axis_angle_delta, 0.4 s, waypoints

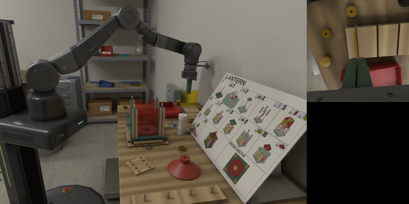R 632 408 116, 0 0 -100, 31 -95 0, 2. Base. Camera 688 -660 406, -22 92 -32, 97 24 3

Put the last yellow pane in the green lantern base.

position: -0.8 -2.6 12.9; rotation: 0.00 -0.01 -1.00 7.2; gripper: 0.0
base: 0.0 0.0 0.0
